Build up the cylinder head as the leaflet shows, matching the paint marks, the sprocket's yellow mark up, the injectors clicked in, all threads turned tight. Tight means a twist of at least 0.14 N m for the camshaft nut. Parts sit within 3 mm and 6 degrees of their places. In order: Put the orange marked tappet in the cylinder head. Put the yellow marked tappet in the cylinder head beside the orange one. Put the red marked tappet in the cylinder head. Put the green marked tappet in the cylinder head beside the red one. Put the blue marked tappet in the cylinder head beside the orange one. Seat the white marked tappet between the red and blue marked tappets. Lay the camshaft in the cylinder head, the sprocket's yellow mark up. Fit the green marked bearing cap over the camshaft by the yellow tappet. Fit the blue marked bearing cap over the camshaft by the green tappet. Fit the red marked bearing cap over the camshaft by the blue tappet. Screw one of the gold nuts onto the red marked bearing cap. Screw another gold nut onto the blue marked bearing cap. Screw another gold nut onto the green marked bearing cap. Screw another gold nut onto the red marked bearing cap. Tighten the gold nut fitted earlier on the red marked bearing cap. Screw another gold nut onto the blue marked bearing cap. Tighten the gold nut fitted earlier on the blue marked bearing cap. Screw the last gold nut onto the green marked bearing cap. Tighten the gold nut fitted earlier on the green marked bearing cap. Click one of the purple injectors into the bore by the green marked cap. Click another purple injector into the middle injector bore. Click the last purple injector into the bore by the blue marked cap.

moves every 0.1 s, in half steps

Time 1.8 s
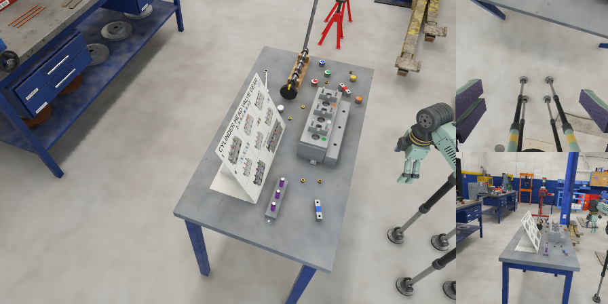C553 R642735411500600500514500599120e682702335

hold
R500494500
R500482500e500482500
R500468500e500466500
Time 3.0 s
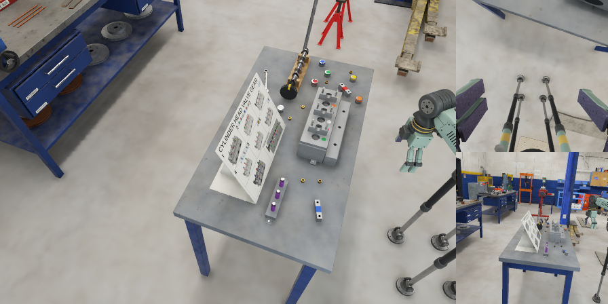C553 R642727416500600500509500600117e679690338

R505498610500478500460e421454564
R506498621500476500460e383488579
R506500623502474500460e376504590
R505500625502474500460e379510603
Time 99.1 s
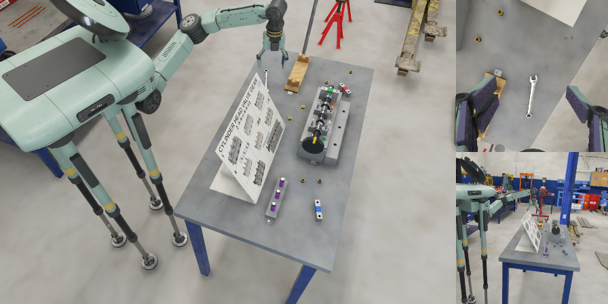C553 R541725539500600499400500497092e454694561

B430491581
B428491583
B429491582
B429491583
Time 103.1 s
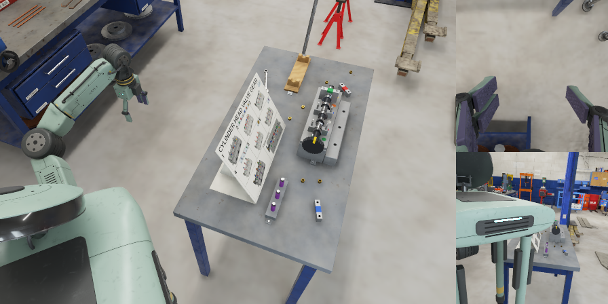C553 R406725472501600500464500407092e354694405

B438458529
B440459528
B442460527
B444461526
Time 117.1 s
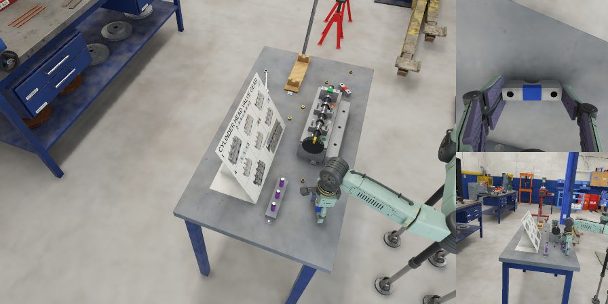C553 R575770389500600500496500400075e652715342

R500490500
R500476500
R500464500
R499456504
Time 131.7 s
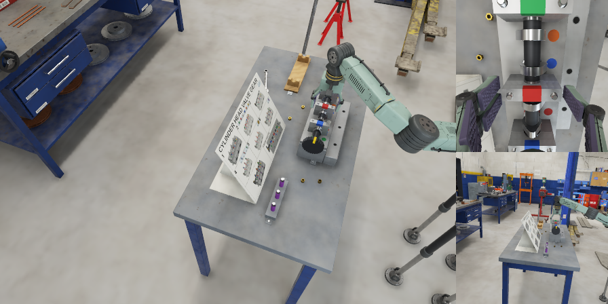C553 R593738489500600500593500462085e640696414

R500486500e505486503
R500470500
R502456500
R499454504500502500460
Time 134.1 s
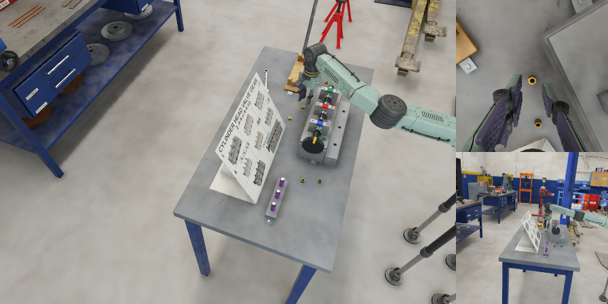C553 R581762524500600500561500421028e635711452

R500540498
R500538498
R500532500500500500479
R498520500
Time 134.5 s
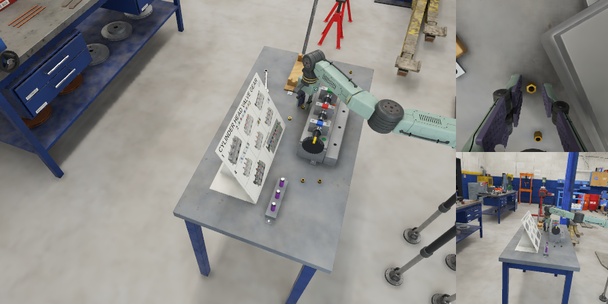C553 R581770524500600500562500422028e634715451

R500508500
hold
hold
hold
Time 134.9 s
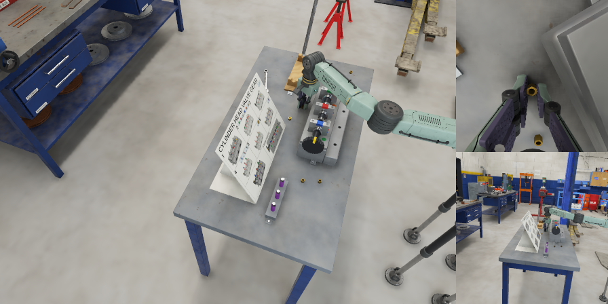C553 R581772524500600500562500422012e634716451

R500472500
R500442498500498500500e505468505
R501432496500486500500e507462504
R502444492500470500500e507466497
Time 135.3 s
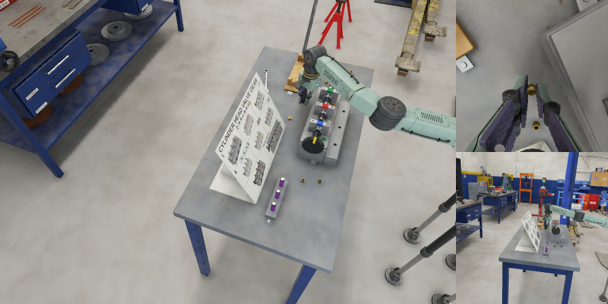C553 R581763523500600500565500424011e634711451

R501454488500452500500
R502458482500440498500
R503462480500432498500
R503468480500430500500
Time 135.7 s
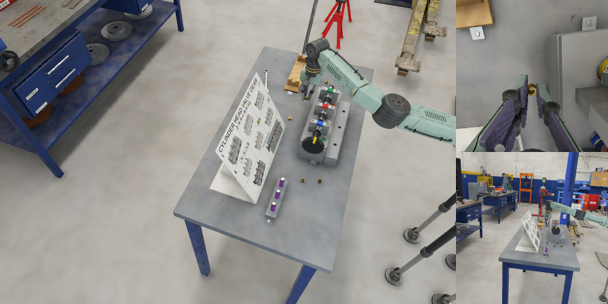C553 R582754520500600500587500452011e635706448

R504468482500428500500e504474484
R503468480500428500500e506470483
R503468480500430500500
R503468480500428500500
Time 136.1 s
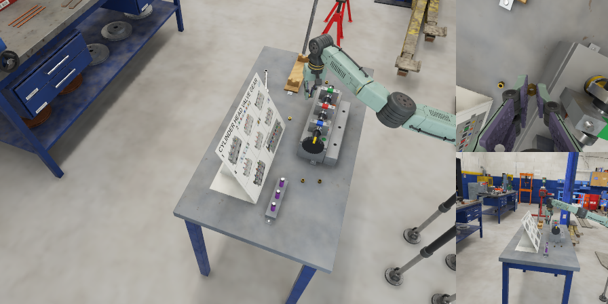C553 R582747516500600500600500503011e636701445

R503466480500428498500
R504468482500428498500e507476489
R504470482500428500500
R503468480498428500500
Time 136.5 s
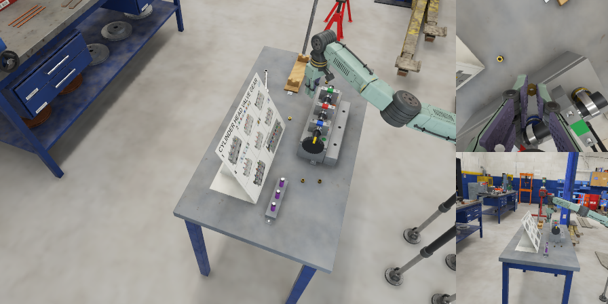C553 R583739512500600500581500559011e637696442

R503468480500428500500
R503468480500430500500e509474488
R503468480500428500500e511472488
R503468480500428500500e508476492
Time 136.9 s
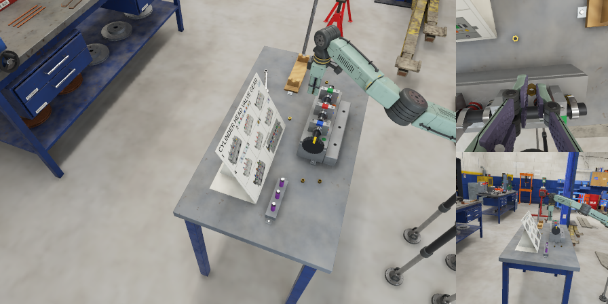C553 R584733508500600500546500589011e639691439

R502470482500428500500e509478490
R502472482500430500500e511478490
R505476481500428500500e509480488
R503480480500428500500e510482486
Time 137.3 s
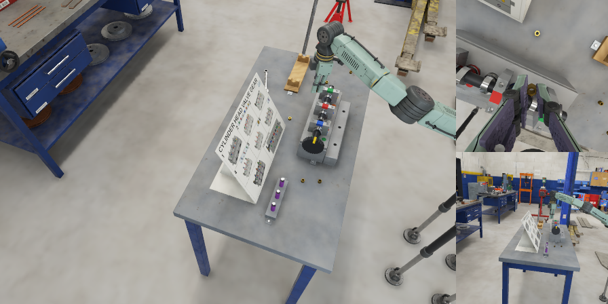C553 R584727503500600500487500599011e641687436

R503484480500428498500e504492484
R503490480500428498500e500502484
R503494480500428500500
R503498480500430500500
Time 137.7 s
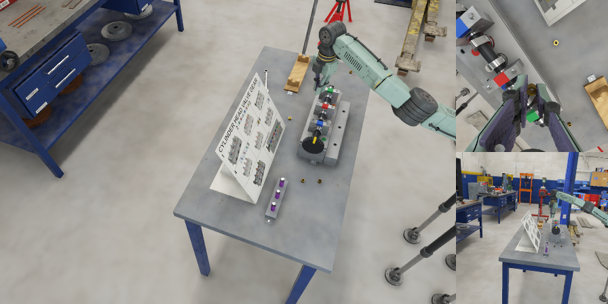C553 R585724500500600500444500583011e642685433

R504498482500428500500
R503500480500426500500e499504479
R503500480500430500500
R503502480500430500500
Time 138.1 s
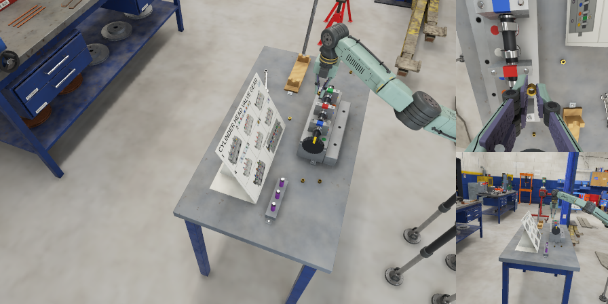C553 R586724495500600500407500537011e642685428

R504506482500432500500
R502512482500436500500e507490481
R501520488500450500500e506492483
R502522492500466500500
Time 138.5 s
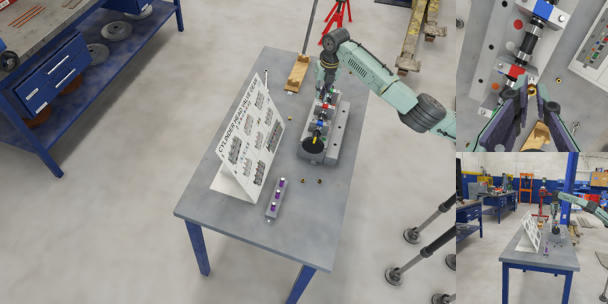C553 R586726492500600500400500493011e643684424

R503516497
R500506498500496500500
hold
R500500500
R500502500
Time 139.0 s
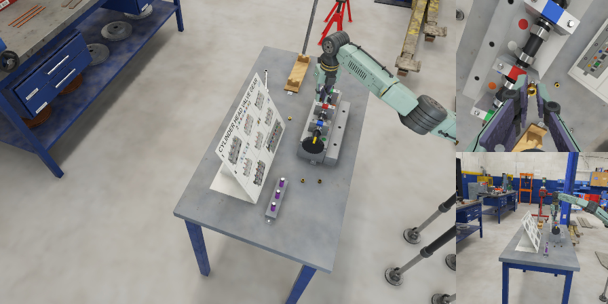C553 R586728491500600500401500486011e643684423

R498506500
R498512501
R498516501
R500516500
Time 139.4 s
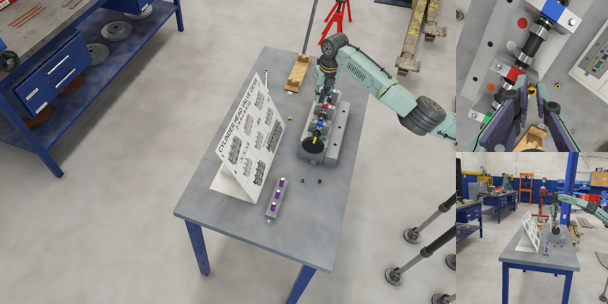C553 R586731491500600500401500486011e643685423

R500510500
hold
hold
R500504500500546498500
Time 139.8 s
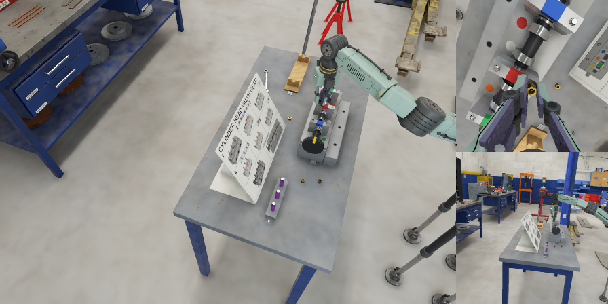C553 R586732491500600500401500486011e643685422

R500502500500594500500e492516498
R500502500500614500500
R500502500498616500500e492518498
R500502500498618500500
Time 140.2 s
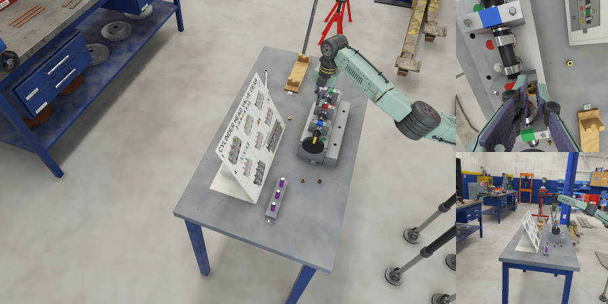C553 R586732491500600500425500566011e641689422

R500502500500618500500e490518500
R500502500500618500500
R500502500498618500500e493516503
R500502500498614500500
